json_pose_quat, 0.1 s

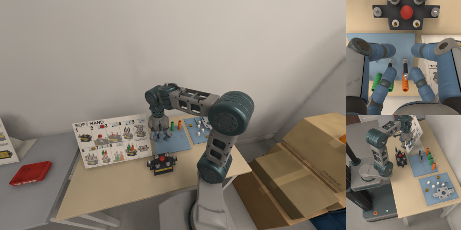R 435 148 228, -1 1 -100, 67 74 0, 41, tips 0 -30 157, 30 0 158, 0 30 158, -30 0 158. Base. Camera 23 149 747, 74 -13 -67, -17 -99 0
{"arm": {"position": [0.435, 0.148, 0.228], "rotation": [0.006, -0.360, -0.933, -0.002], "gripper": 0.041, "thumb": [0.000, -0.030, 0.157], "index": [0.030, 0.000, 0.158], "middle": [0.000, 0.030, 0.158], "ring": [-0.030, 0.000, 0.158]}, "base": [0.000, 0.000, 0.000]}

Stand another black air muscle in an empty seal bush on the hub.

{"arm": {"position": [0.482, 0.131, 0.206], "rotation": [0.001, -0.361, -0.932, -0.003], "gripper": 0.042, "index": [0.031, 0.000, 0.157], "middle": [0.000, 0.030, 0.157], "ring": [-0.031, 0.000, 0.157]}}
